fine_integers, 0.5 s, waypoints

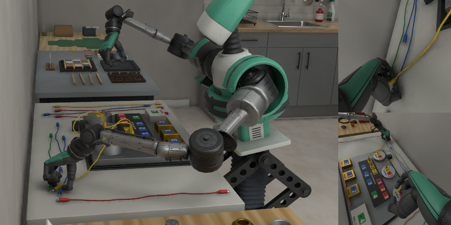R 397 -372 263, -40 15 -90, 76 61 -24, 11, tips 17 28 106, 18 65 107, 7 44 74, -10 41 66, -22 39 59. L 664 178 -1, 20 18 -96, -69 73 -1, 11, tips 17 -28 107, 18 -66 108, 6 -44 74, -10 -40 66, -21 -39 59. Base. Camera 705 1623 680, -24 -93 -29, -97 24 4
39678,-37175,26253,-12235,-24043,720,1125,1708,2837,10643,1752,6543,10744,664,4381,7399,-987,4067,6595,-2160,3914,5907,66398,17847,-72,-10689,26830,1344,1130,1727,-2838,10655,1751,-6584,10805,592,-4352,7403,-965,-4009,6599,-2096,-3912,5937,0,0,0

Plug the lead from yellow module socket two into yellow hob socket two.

39679,-37168,26246,-12260,-24029,702,1134,1696,2831,10646,1667,6560,10745,663,4387,7415,-990,4071,6577,-2141,3911,5908,66414,17817,-395,-10712,26815,1342,216,1727,-3335,10655,1868,-5796,10797,580,-4384,7369,-969,-4027,6535,-2068,-3910,5944,2,-4,-2
